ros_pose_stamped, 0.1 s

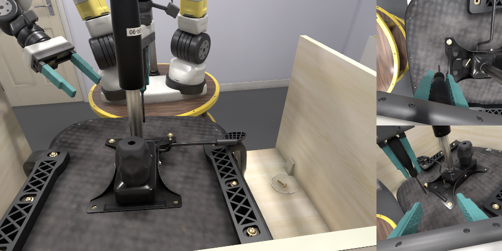R 434 -173 369, 47 68 -57, 82 -57 0, 74. L 458 -24 373, 6 -6 -100, 95 -29 7, 27. Camera 1071 21 645, -82 10 -56, 13 99 -2
right_pose: {position: {x: 0.4342, y: -0.1732, z: 0.3687}, orientation: {x: -0.785, y: -0.410, z: -0.411, w: 0.215}}
right_gripper: {position: 0.0742}
left_pose: {position: {x: 0.4580, y: -0.0237, z: 0.3728}, orientation: {x: 0.804, y: 0.594, z: 0.006, w: 0.040}}
left_gripper: {position: 0.0273}

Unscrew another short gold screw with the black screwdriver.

right_pose: {position: {x: 0.4341, y: -0.1734, z: 0.3687}, orientation: {x: -0.785, y: -0.410, z: -0.411, w: 0.215}}
left_pose: {position: {x: 0.4595, y: -0.0457, z: 0.3732}, orientation: {x: 0.848, y: 0.529, z: 0.007, w: 0.042}}
left_gripper: {position: 0.0000}
